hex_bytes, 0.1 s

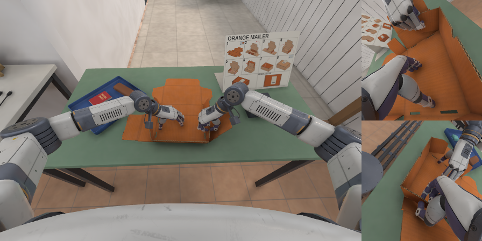R 125 572 351, 17 98 -8, -98 17 5, 0, tips 18 36 106, 19 51 107, 6 45 62, -10 43 56, -22 42 51. L -49 609 403, 2 100 2, -97 2 -23, 95, tips 16 8 124, 21 -102 125, 4 -102 125, -12 -102 121, -28 -101 104. Base. Head 0 55. Camera 1404, 0 81 58, 100 0 0

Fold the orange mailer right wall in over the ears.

8617EE7DD80276B7F5FFF8008008008008008008008008008008008008008008008008008008008008002BE800800800800800800800800800800800800800800800800800800800800
